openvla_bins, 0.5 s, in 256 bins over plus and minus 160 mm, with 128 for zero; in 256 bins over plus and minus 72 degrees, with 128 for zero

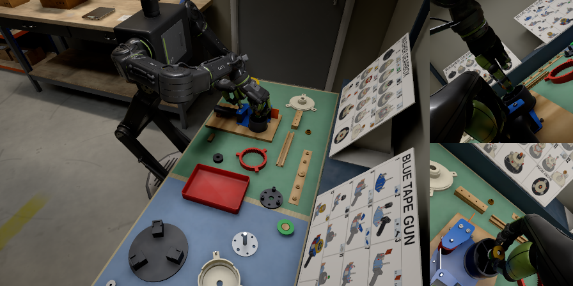R 171 -127 1105, 7 71 70, 91 23 -33, 17, tips 14 31 124, 24 62 125, 6 63 125, -10 43 56, -22 42 51. L 109 -153 1168, 56 81 19, -54 17 83, 0, tips 21 -44 80, 18 -44 123, 6 -44 74, -10 -40 66, -22 -38 60. Base. Camera 799, -7 -71 -70

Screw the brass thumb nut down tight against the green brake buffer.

128 128 128 130 143 143 5 128 128 128 128 128 128 128 128 128 128 128 128 128 128 128 128 128 128 128 128 128 0 128 128 128 128 128 128 128 128 128 128 128 128 128 128 128 128 128 128
